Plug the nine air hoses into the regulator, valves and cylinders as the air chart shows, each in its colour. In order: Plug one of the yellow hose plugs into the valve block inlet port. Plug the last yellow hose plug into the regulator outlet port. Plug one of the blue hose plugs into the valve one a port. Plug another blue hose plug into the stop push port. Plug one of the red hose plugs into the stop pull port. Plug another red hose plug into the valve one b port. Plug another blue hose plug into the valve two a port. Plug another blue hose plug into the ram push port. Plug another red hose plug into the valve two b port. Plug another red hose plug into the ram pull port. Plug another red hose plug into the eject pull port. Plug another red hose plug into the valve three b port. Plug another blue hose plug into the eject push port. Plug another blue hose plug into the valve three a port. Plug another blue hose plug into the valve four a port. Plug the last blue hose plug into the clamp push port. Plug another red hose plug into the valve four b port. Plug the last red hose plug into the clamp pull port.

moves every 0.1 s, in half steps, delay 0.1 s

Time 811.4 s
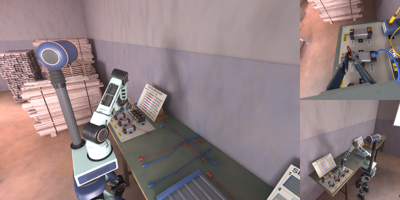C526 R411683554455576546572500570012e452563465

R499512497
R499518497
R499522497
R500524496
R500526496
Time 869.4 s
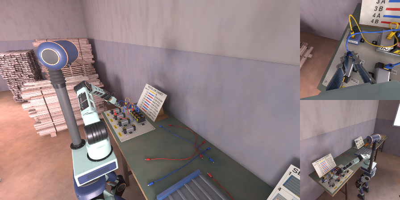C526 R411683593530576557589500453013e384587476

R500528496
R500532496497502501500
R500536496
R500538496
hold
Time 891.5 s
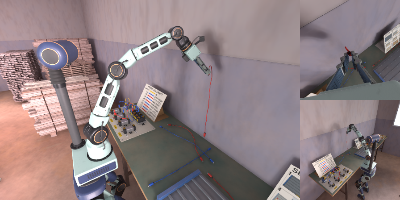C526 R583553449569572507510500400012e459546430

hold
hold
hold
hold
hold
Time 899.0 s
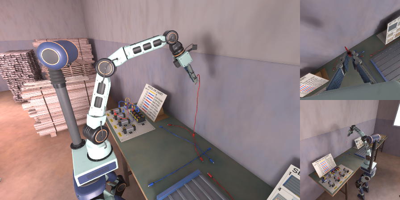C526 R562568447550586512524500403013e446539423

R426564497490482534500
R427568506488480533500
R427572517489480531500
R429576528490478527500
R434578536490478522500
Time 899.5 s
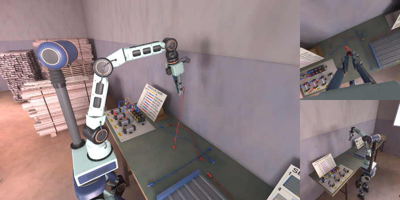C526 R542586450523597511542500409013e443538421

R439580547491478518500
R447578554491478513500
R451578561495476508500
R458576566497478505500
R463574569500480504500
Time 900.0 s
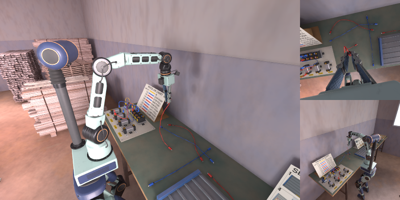C526 R528608465510599507560499420013e441538423

R467574574501478503500
R469572578500478500500
R471570579501480498500e498510537
R471570582504480498500
R474566581505480496500
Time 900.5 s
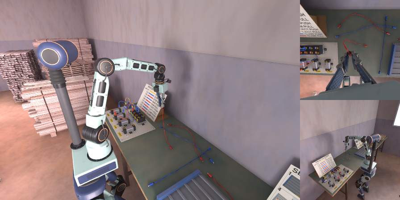C526 R519628486508599509575500433013e441541433

R473564580508480495500
R469564582508480495500
R466564583509482494500
R463562583510482495500
R457556582513482494500
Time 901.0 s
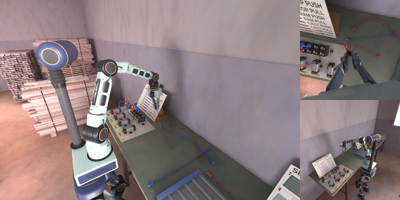C526 R511645508510598517585500448013e442545442

R453550581514484493500
R443546582518484490500
R437540580521486490500
R428528575524488489500
R420518570526490488500e472492496
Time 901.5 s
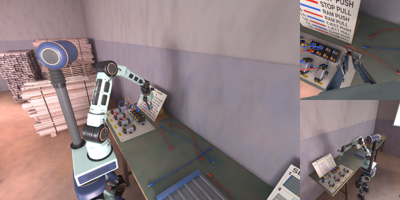C526 R495657529515593534592500460013e439546446

R413510565531490489500e472490489
R409508560531492489500e481492488
R413514558527490491500e497498498
R413526558523488493500
R421540556517484496500
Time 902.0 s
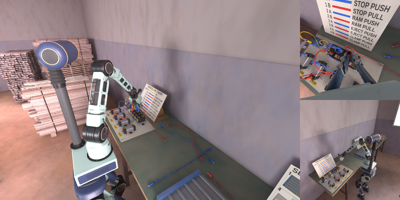C526 R471662546519580558595500469013e435546446

R433546549511482498500
R452540538504484500500
R469530526502488501500
R484518514
R494510506500496500500
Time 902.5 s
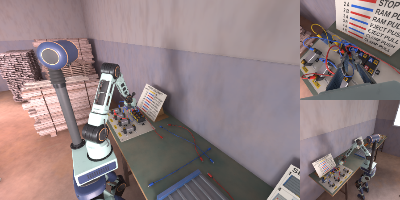C526 R459672555513577563598500480013e443551454

hold
hold
hold
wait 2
R501510498
R499522497497500501500
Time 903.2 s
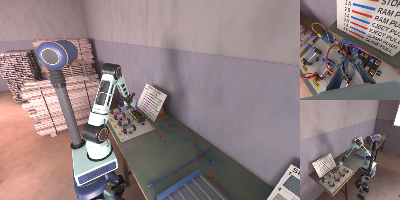C526 R459673555512577563598500481013e444552454

R499526497
R500520500
R500516500
R500514500
R501514498
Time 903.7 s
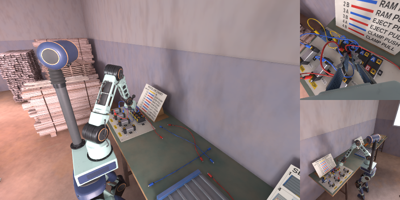C526 R459678554512578562598500481013e446555457

R501512498
hold
hold
hold
hold
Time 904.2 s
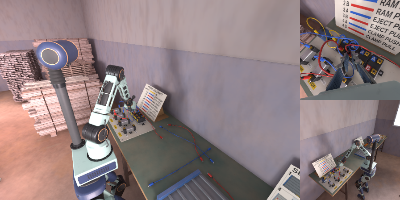C526 R459679554512577563598500481013e448555457

R501512498
R499518497
R499522497
R499524497
R500526496
R500528496
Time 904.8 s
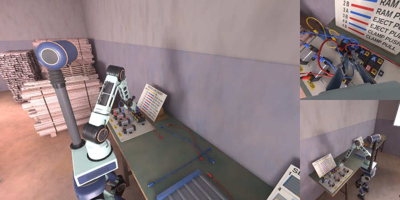C526 R459680554513576564598500481013e449556458

hold
hold
hold
R499510497
R500504500
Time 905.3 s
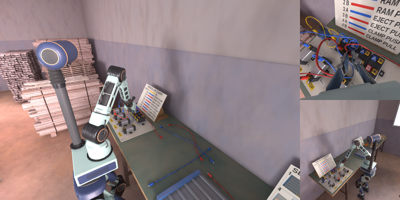C526 R459681554512576563598500481013e449557458

R500498500
R500496500
R500494500
hold
hold
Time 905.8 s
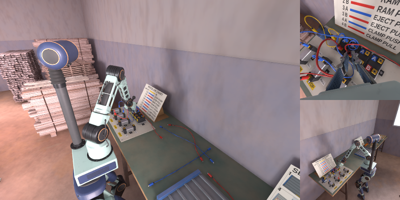C526 R459681554512578562598500481013e447556458

R500498500500500500510
R500498500500502500508
R500500500
R499500497
R498484485
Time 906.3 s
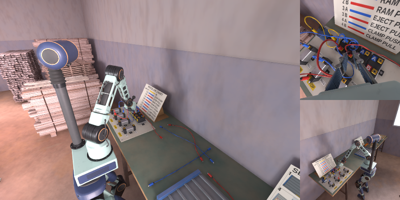C526 R459680554513578561598500480021e446556458

R494462472497498501500
R495434478492488502500
R501418491485476502500
R508410495479472503500
R514412490475472503507e483480470
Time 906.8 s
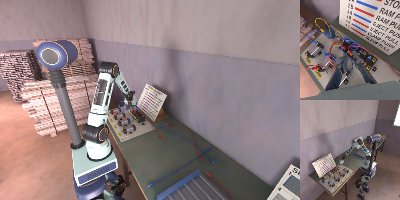C526 R459663550503584555600500494021e440547447

R522420484471474501500
R537432476469478499500
R548454466468484498500
R556474457464488496500
R557496451466490495500
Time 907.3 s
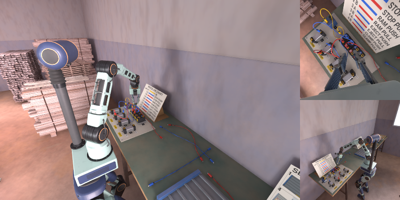C526 R469647542496596529599501512028e441547447

R553512446466490495500
R551524440464490493500
R546530439464490493500
R544538438464490493500
R543542437465490492500
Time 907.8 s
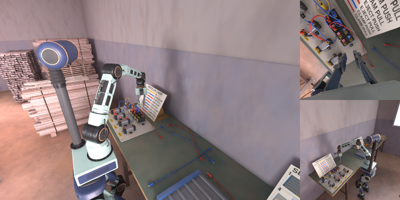C526 R482653526500600496598501521028e445553455

R543546437466490490500
R544548438466488490500
R547550442466488490500
R548552443466490490500
R552556445467490488500
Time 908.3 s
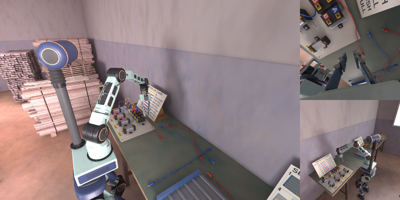C526 R495666510510593466595501531028e449562465

R556558446467488488500
R557560451468486487500
R559562457468486487500
R554558464469488485500
R547550471469488485500e494572546
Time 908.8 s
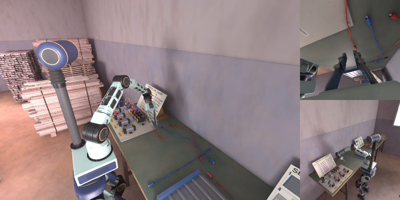C526 R510682498525577442591502541028e452579477

R537538479474488485500
R525528487480490487500
R513516494487492491500
R506506499493496496500
hold
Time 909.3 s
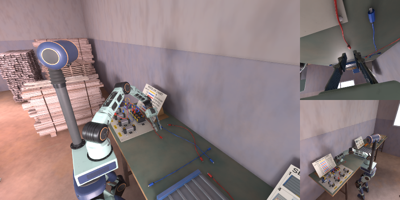C526 R516688494536564432588501548028e450591484

R500500500
hold
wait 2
R506516487500496500500
R511532472500492500500
R514540464500490500500
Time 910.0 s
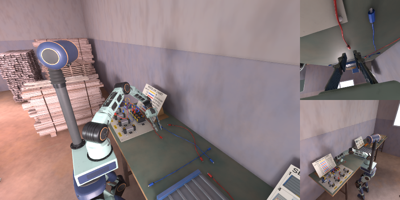C526 R517690492538564433587501550028e450591484

R513538465500488500500
R510532473
R509524482500496500500
R508516491
R502510497
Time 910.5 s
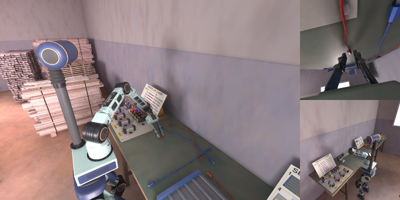C526 R520699485542563435583501555028e451592484

R500508500
R500508500
R500506500
hold
R500506500502500501490
R500506500502500501490
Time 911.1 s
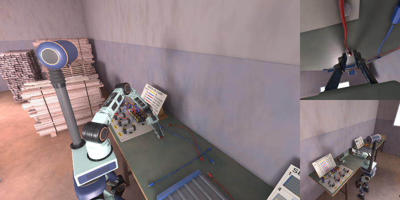C526 R520700485543563435583501555028e451592484

R500506500501500503490
R500506500499500502490
R498506499500500500491
R497506498500500500486
hold
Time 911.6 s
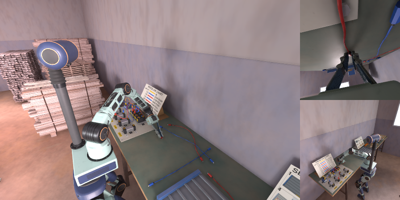C526 R521700485543563436583500556013e451592484

hold
hold
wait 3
R496478502502502504500
R495448508504502505500
R488424530513504509500
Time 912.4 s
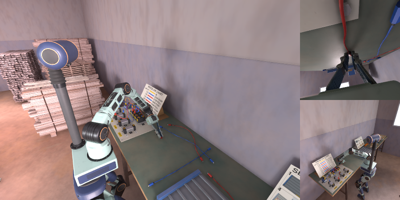C526 R520697486542565436583501555013e451588482

R477420554520506513500
R472424570525506516500
R469432575527504517500
R467436581527504517500
R465438584529504518500
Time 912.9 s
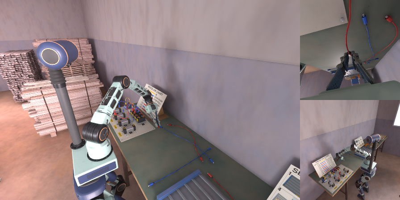C526 R513677502530582450585501552013e452573473

R459442586529504518500
R454446582530506517500
R444450580528506516500
R439452577526506515500
R434456574525506513500
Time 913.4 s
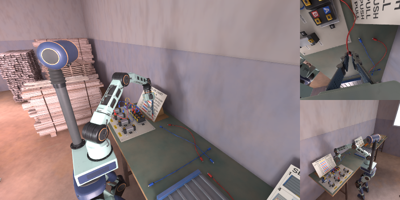C526 R500662525514595473588501548013e452568469

R429460573525508513500
R426462571523508512500
R421464568521508511500
R417466566522510510500e471486498
R412468563521510509500
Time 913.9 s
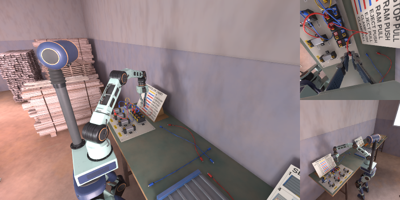C526 R480651544502600493591501542013e447565468

R412470560519510507500
R412474560519510507500
R410476559519508507500
R408476558519508507500
R407478557519508507500
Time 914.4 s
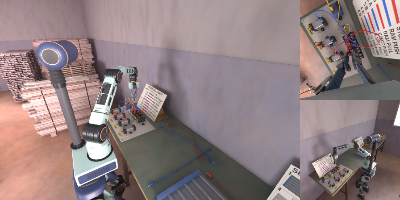C526 R456644560496599511594500533013e439562468

R406482554519508507500
R404486550520508506500
R402488549520508506500
R400492545520508506500
R399500542520506506500
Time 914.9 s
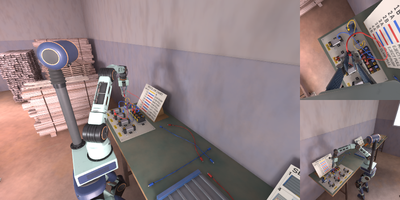C526 R430640574492596528597500526013e429560467

R396512533520504506500
R397524524520504506500
R402542516521504504500
R414558509521504504500
R431578503521508504500
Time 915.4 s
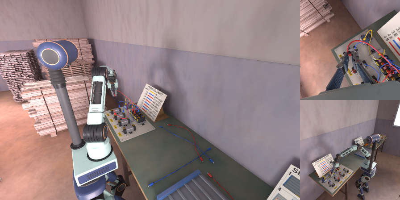C526 R403647581490588546598500521013e418559466

R452592500519512503500
R471600498518514502500
R485596497516514501500
R496578495513512501500
R502554497509508501500
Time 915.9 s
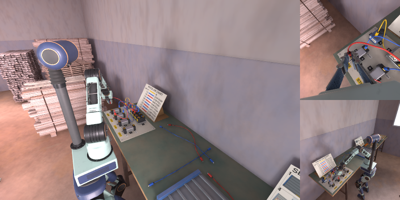C526 R392671581494579561599500510013e406564469

R504530498504504500500
R503514499
R501504498500502500500
hold
hold
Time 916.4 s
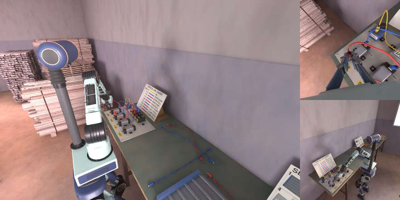C526 R393677581495577564600500507013e403566469

hold
hold
R502512501
R502522501499500497500
R502524501
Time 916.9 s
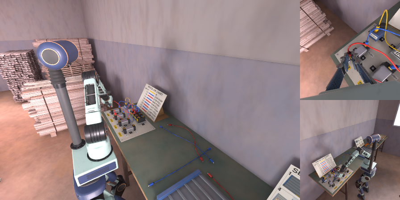C526 R393678581496577563600500507013e402567470

R498518499
R500516500
R500516500
R501514498
R505514496
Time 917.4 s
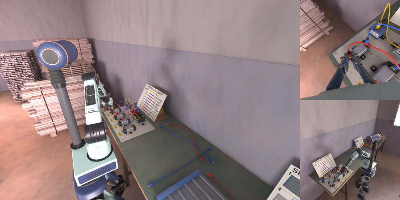C526 R393683581496577564600499507013e402569472

R502516497
R502512497
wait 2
R502516497
R503522495
R502528494
